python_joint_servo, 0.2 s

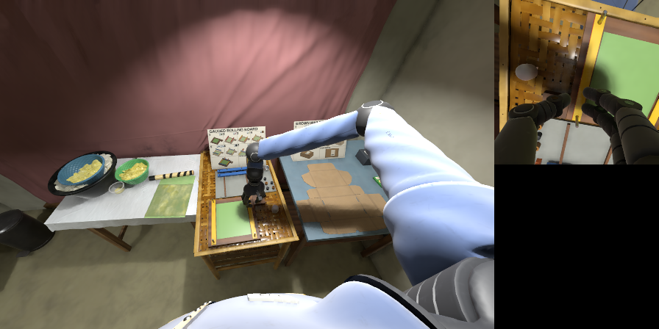R joints 83 33 -113 110 -66 -15 67, 629 -129 110, 0 0 -100, -14 99 0, 19, tips 0 -21 177, 15 20 178, -15 20 178. Torso joints 872. Base. Camera 136 -18 936, 69 -11 -72, -16 -99 0
arm.servo_j([1.442, 0.572, -1.980, 1.912, -1.149, -0.261, 1.171])
arm.gripper.move(0.019)
arm.move_thumb(0.000, -0.021, 0.177)
arm.move_index(0.015, 0.020, 0.178)
arm.move_middle(-0.015, 0.020, 0.178)
torso.move(0.872)
base.move(0.000, 0.000, 0.000)

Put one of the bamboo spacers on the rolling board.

arm.servo_j([1.463, 0.587, -1.989, 1.827, -1.136, -0.208, 0.922])
arm.gripper.move(0.020)
arm.move_thumb(0.000, -0.022, 0.177)
arm.move_index(0.015, 0.021, 0.178)
